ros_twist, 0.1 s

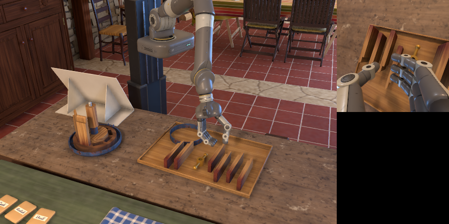R 664 -294 124, 41 -17 -89, -81 -52 -27, 28, tips 0 -47 176, 30 4 174, 0 4 174, -30 4 174. Base. Camera 1410 -1295 957, -62 61 -49, 71 71 -2

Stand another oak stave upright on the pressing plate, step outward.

twist: {linear: {x: -0.063, y: 0.115, z: -0.022}, angular: {x: 0.07, y: 0.27, z: -0.50}}
gripper: {position: 0.027}
thumb: {thumb_x: 0.000, thumb_y: 0.000, thumb_z: 0.000}
index: {index_x: 0.000, index_y: 0.000, index_z: 0.000}
middle: {middle_x: 0.000, middle_y: 0.000, middle_z: 0.000}
ring: {ring_x: 0.000, ring_y: 0.000, ring_z: 0.000}
cmd_vel: {linear: {x: 0.000, y: 0.000}, angular: {z: 0.00}}
